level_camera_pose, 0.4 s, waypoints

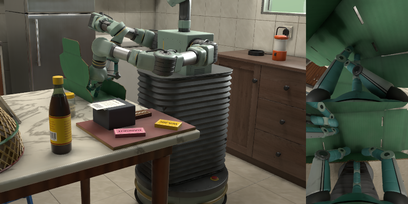R -232 379 1727, -32 93 -19, -6 19 98, 32, tips 0 -26 143, 18 11 142, -22 12 143. L -258 431 1610, -19 95 26, 50 32 -81, 30, tips 0 -34 130, 12 -12 155, -16 -9 155. Base. Camera 453, 1 27 96, 100 -2 0
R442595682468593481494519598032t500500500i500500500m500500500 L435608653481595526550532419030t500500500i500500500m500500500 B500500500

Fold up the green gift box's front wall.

R442597683485598491497509600006t500511498i489494497m513493496 L436610653484595526550531419029m500506499
